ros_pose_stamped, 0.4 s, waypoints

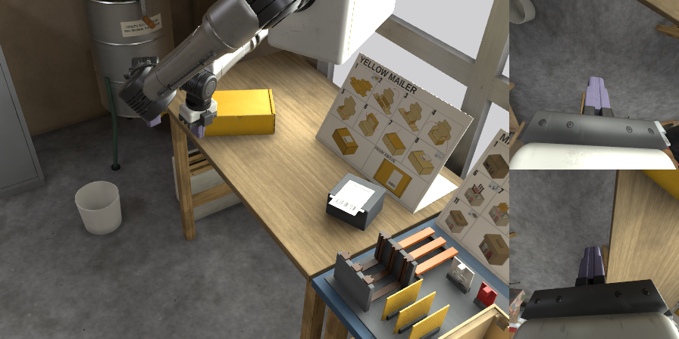R 353 68 135, 13 -4 -99, -30 -95 0, 0. L 509 78 118, 0 0 -100, -95 30 0, 0. Base. Camera -430 1055 1059, 39 -65 -65, -85 -52 1
right_pose: {position: {x: 0.3528, y: 0.0685, z: 0.1347}, orientation: {x: 0.986, y: -0.152, z: 0.069, w: 0.012}}
right_gripper: {position: 0.0000}
left_pose: {position: {x: 0.5092, y: 0.0777, z: 0.1184}, orientation: {x: 0.591, y: -0.807, z: 0.000, w: 0.000}}
left_gripper: {position: 0.0000}
base: {forward: 0.0000, left: 0.0000, turn_left: 0.000}

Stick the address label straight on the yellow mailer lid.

right_pose: {position: {x: 0.3526, y: 0.0683, z: 0.1348}, orientation: {x: 0.986, y: -0.152, z: 0.069, w: 0.011}}
right_gripper: {position: 0.0001}
left_pose: {position: {x: 0.5090, y: 0.0775, z: 0.1180}, orientation: {x: 0.591, y: -0.807, z: 0.000, w: 0.000}}
left_gripper: {position: 0.0001}
base: {forward: 0.0000, left: 0.0000, turn_left: 0.169}
